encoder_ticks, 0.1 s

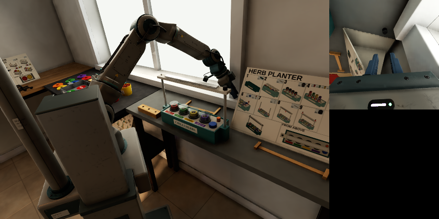R joints 56 49 -24 83 -13 32 -112, 195 -656 128, -28 -43 -86, 80 -59 3, 28. Torso joints 569. Base. Camera -617 -125 624, 85 -17 -50, -27 -95 -14
2680,2602,1777,2997,1901,2417,772,28,569,0,0,2048

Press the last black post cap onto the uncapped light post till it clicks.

2635,2674,1718,3018,1891,2309,798,28,568,0,0,2048
